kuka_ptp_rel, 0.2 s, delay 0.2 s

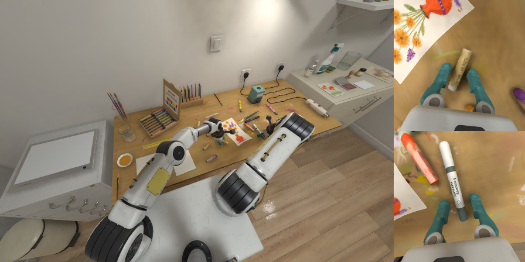R joints 69 62 9 75 18 35 -79, 353 -620 778, 34 0 -94, 0 -100 0, 38. L joints -39 84 36 39 -25 48 -76, 400 -335 782, -5 -36 -93, -77 61 -19, 31. Torso joints 620. Camera 12 -29 1513, 56 -19 -80, -33 -94 0

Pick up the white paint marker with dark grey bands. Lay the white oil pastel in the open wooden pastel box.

R: PTP_REL {A1 -0.04, A2 0.06, A3 -0.03, A4 -0.04, A5 -0.02, A6 0.04, A7 0.04}
R: GRIP(0.0)
L: PTP_REL {A1 -0.12, A2 0.20, A3 0.03, A4 -0.41, A5 0.04, A6 0.24, A7 -0.11}
L: GRIP(12.8)
